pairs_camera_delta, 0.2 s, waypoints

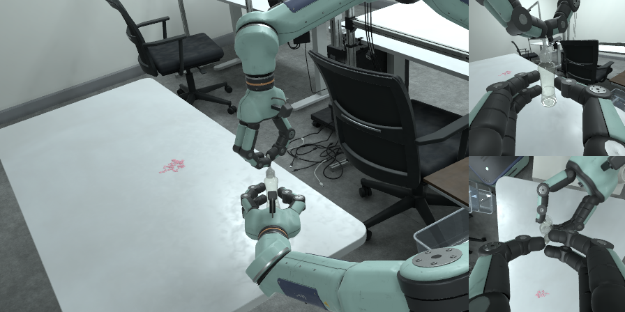R 72 12 1158, 10 89 45, -81 33 -48, 0, tips 0 -14 157, 15 11 160, -15 6 159. L 84 88 1180, 5 -40 91, 99 -7 -8, 22, tips 0 24 175, 15 -21 178, -15 -20 177. Camera 831, -15 -84 -51

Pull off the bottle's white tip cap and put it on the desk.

R: position x=+0 y=-9 z=-4 rotation rx=+0.0 ry=+0.1 rz=-0.1 thumb thumb_x=+0 thumb_y=+5 thumb_z=-2 index index_x=+0 index_y=-5 index_z=-2 middle middle_x=+0 middle_y=-4 middle_z=-2 | L: position x=+0 y=+0 z=+0 grip=-15 thumb thumb_x=+0 thumb_y=-19 thumb_z=-8 index index_x=+0 index_y=+17 index_z=-6 middle middle_x=+0 middle_y=+16 middle_z=-6
